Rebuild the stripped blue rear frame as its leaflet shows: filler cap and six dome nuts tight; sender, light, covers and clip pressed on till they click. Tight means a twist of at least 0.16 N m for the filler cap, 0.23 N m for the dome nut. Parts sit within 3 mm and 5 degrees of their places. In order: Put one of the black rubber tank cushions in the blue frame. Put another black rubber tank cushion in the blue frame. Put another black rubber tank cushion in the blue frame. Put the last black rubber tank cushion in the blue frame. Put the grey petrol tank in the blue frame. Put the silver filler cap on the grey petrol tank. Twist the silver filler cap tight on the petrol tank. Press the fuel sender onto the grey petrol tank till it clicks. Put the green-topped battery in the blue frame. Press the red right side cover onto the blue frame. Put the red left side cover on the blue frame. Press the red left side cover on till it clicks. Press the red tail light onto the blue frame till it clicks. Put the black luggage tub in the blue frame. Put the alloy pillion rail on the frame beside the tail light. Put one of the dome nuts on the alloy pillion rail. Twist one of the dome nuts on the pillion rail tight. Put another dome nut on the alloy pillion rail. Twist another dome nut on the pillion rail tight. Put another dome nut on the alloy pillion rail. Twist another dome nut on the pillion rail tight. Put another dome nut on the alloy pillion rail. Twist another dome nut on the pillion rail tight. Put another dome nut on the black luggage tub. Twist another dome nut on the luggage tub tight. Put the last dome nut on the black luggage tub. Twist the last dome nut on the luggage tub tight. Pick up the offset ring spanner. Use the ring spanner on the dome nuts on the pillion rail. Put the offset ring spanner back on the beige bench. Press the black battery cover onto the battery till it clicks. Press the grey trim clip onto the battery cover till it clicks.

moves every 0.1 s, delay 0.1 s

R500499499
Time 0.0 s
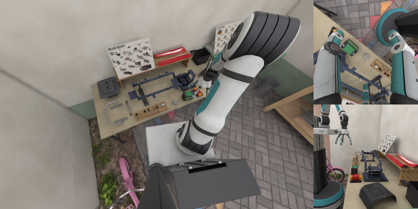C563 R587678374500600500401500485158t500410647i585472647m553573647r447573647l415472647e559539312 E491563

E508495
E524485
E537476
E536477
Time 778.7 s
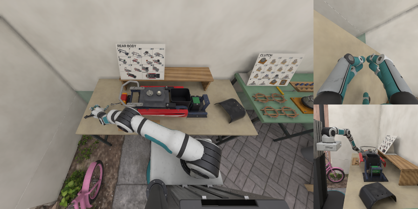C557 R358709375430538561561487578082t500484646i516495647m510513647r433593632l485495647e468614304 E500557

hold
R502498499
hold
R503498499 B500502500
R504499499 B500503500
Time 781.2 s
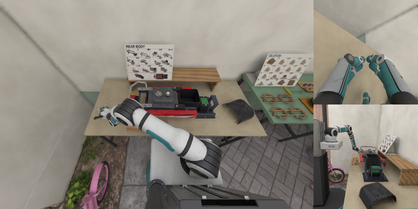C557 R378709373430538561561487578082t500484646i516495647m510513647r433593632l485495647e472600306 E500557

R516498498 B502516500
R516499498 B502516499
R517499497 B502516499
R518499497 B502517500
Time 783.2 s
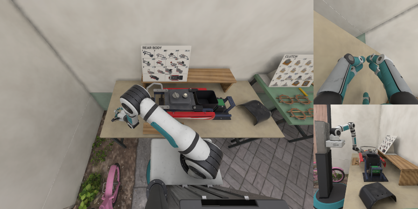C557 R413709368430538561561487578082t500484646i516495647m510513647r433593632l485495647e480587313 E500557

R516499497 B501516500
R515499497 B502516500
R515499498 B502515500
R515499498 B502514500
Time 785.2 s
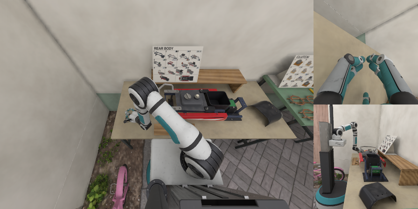C557 R436709365430538561561487578082t500484646i516495647m510513647r433593632l485495647e488584320 E500557

R503499499 B501503500
R503499499500499500500
B500501500
hold
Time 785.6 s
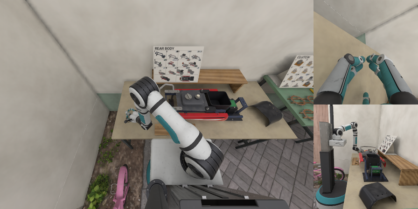C557 R437709365430538560560487579082t500484646i516495647m510513647r433593632l485495647e488583321 E500557

hold
hold
hold
R503493501497501500500
R505487503495502499500
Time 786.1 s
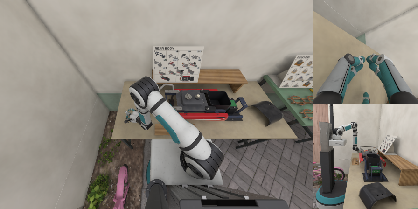C557 R437709365429538560560487579082t500484646i516495647m510513647r433593632l485495647e488583321 E500557

R508485506494505495500
R511488509492508490500
R514492511488511489500
R517495513485514489500
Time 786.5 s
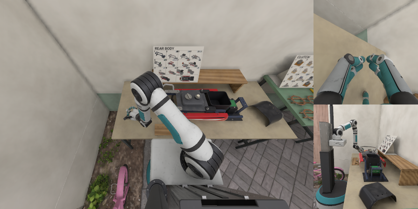C557 R440704367437548561565490576082t500484646i516495647m510513647r433593632l485495647e492573318 E500557

R518497514483516490500
R518497514480516492500
R517497514477517494500
R518498514476518496500
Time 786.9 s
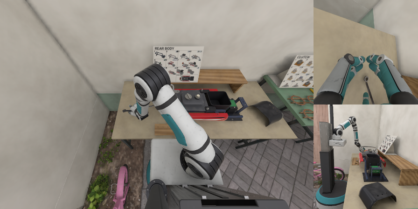C557 R449704374460573555581499559082t500484646i516495647m510513647r433593632l485495647e499561314 E500557

R516500513478516498500
R514503511480514499500
R513505510481513499500
R516509512480515498500
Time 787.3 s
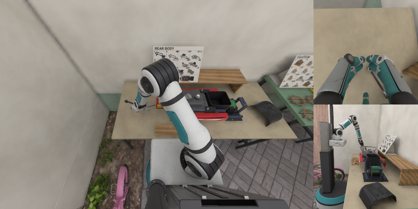C557 R455705379472588539591512540082t500484646i516495647m510513647r433593632l485495647e503560316 E500557

R519513514479516498500
R520515515479515498500
R517514514482514498500
R514511511486512496500
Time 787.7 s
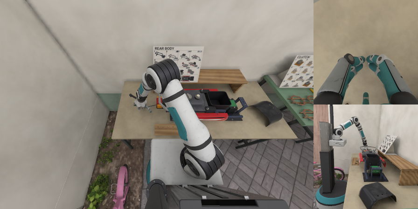C557 R463711384481597513598518511082t500484646i516495647m510513647r433593632l485495647e507569326 E500557

R511508508490510495500
R506504504495506496500
hold
R501498499
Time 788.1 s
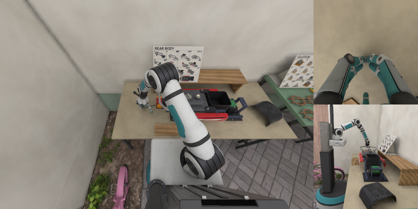C557 R466715387487599503599513497082t500484646i516495647m510513647r433593632l485495647e507573329 E500557

hold
Rt500487500i507498500m505506500r504493506
Rr509487511
Rt500473506i507498500m511515505r510486510
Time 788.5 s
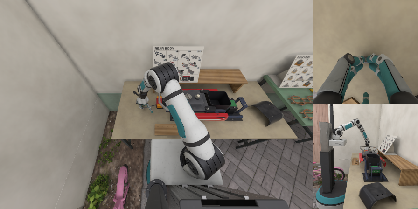C557 R467715387488599503599513497084t500481646i517495647m511514647r434591633l485495647e507573329 E500557

Rt500471505i507497499m510515505r510486509
Rt500471503i508497499m510515504r511485508
Rt500470499i509497500m511515503r511485507
Rt500470496i507498501m511515502r511485506
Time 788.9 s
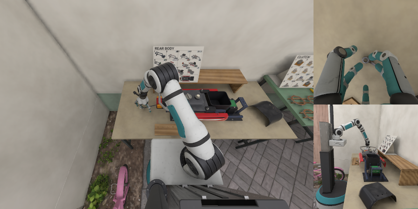C557 R467715387488599503599513497105t500447652i526491646m522531651r446574646l485495647e507573329 E500557

Rt500471493m511516500r511485504
Rt500471489m511516499r511484503
Rt500472487m511516498r511484502
Rt500477488m512515497r511484501
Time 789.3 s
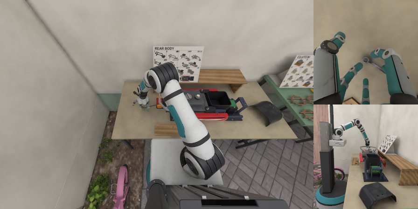C557 R467715387488599503599513497134t500404643i532489647m537552653r462552652l485495647e507573329 E500557

Rt500484489m512515495r512485499
Rt500487490m511515494r512485498
Rt500510508r499501498
Rt500499500m510514492r510487497
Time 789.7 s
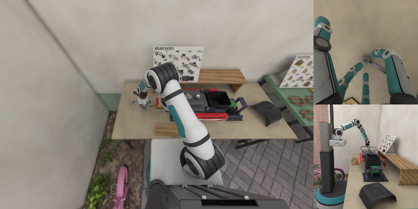C557 R467715387488599503599513497148t500383630i532489647m550568648r474536652l485495647e507573329 E500557

Rt500491492m510514491r508489498
Rt500487488m510514490r507490499
Rm509513489r507490498
Rt500499499m508511490r507490498
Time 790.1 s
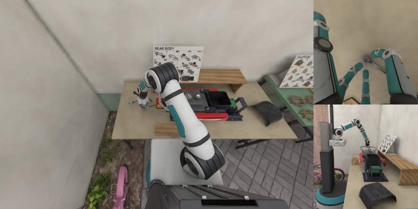C557 R467715387488599503599513497156t500378625i532489647m561584639r482526650l485495647e507573329 E500557

Rt500499499r507490497
Rr505493498
Rt500501500
Rt500501500
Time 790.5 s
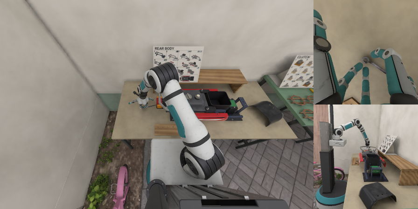C557 R467715387488599503599513497157t500376623i532489647m569595630r489515647l485495647e507573329 E500557

Rt500499500
hold
hold
R500503500t500501501
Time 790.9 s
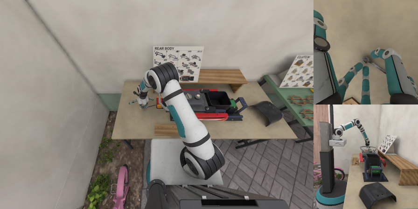C557 R467715387488599503599513497156t500376624i532489647m569595629r490513647l485495647e507573329 E500557

R500508500t500501501
R500509500
R501507499t500499499
R502505497
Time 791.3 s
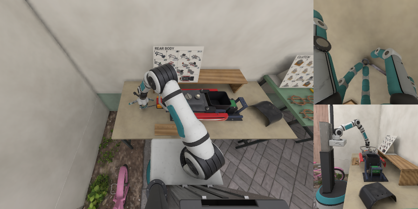C557 R466718387488599503599512497155t500377624i532489647m569595629r490513647l485495647e507575330 E500557

R502504495
R502503495
R502503495499500500500
R502503495t500501500
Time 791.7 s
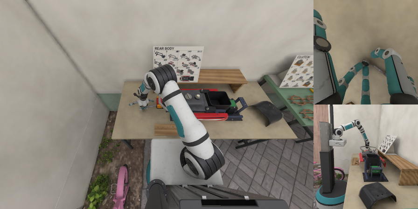C557 R467720386488599503599513497156t500376623i532489647m569595629r491513647l485495647e506576331 E500557

R502503496499500500500
R502502496t500499500
R502501498499500500500
R501500499
